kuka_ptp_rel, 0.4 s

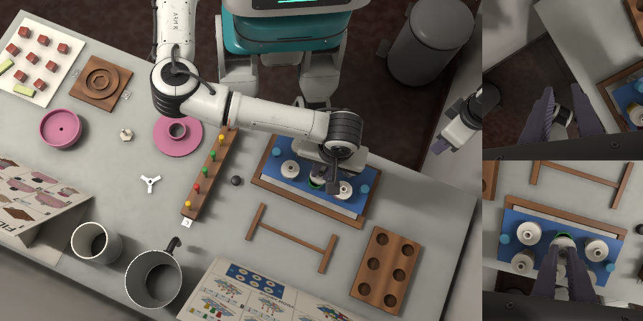R joints 100 6 -96 82 -80 86 -85, 454 33 149, 0 0 -100, -35 -94 0, 14. L joints 96 66 -89 114 95 -95 87, 409 310 163, 0 0 -100, 64 -77 0, 28. Torso joints 371. Base. Camera 728 -157 1185, -29 1 -96, 7 100 -1

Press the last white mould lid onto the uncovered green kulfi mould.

R: PTP_REL {A1 -1.17, A2 0.13, A3 -0.74, A4 0.32, A5 -1.01, A6 -1.07, A7 0.15}
R: GRIP(0.0)
L: PTP_REL {A1 0.00, A2 -0.11, A3 0.00, A4 -0.09, A5 0.01, A6 -0.03, A7 0.02}
